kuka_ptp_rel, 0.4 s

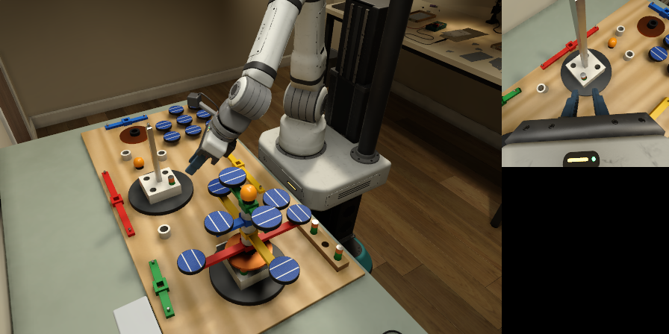R joints -33 4 127 -49 47 -77, 476 126 959, 48 -34 -81, -58 -81 0, 26. Torso joints 384. Camera 708 792 1508, -39 -67 -63, -87 50 0

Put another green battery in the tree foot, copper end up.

PTP_REL {A1 -13.96, A2 -6.45, A3 6.09, A4 0.04, A5 -0.54, A6 -1.08}
